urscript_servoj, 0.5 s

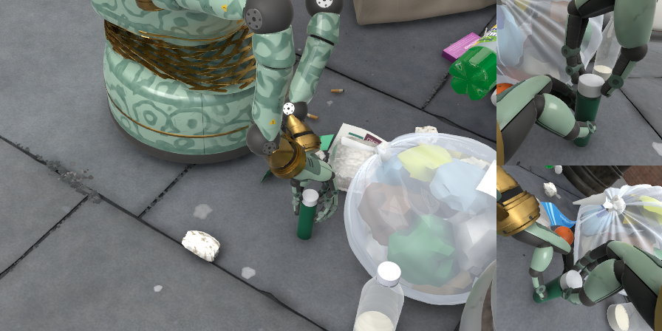R joints 106 2 -13 104 -60 45 18, 385 -170 116, -3 2 -100, 75 66 -2, 24, tips 12 19 105, 18 56 106, 3 55 105. L joints 51 -16 48 49 -18 42 8, 382 -169 60, 13 -77 -62, -99 -17 0, 25, tips 13 -20 104, 17 -58 105, 3 -58 105. Torso joints 20. Camera 780 -954 1159, -38 55 -74, 82 57 1
servoj([1.8548, 0.0276, -0.2338, 1.8108, -1.0417, 0.7796, 0.3091]) # right
rq_move(178) # right
set_thumb([0.012, 0.019, 0.105]) # right
set_index([0.018, 0.056, 0.106]) # right
set_middle([0.003, 0.055, 0.105]) # right
servoj([0.8972, -0.2865, 0.8322, 0.8547, -0.3208, 0.7252, 0.1412]) # left
rq_move(175) # left
set_thumb([0.013, -0.020, 0.104]) # left
set_index([0.017, -0.058, 0.105]) # left
set_middle([0.003, -0.058, 0.105]) # left
set_torso([0.020])

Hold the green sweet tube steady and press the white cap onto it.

servoj([1.8553, 0.0244, -0.2350, 1.8158, -1.0307, 0.7818, 0.2985]) # right
rq_move(129) # right
set_thumb([0.012, 0.013, 0.104]) # right
set_index([0.018, 0.066, 0.105]) # right
set_middle([0.003, 0.064, 0.105]) # right
rq_move(222) # left
set_thumb([0.013, -0.032, 0.101]) # left
set_index([0.018, -0.050, 0.103]) # left
set_middle([0.004, -0.054, 0.104]) # left
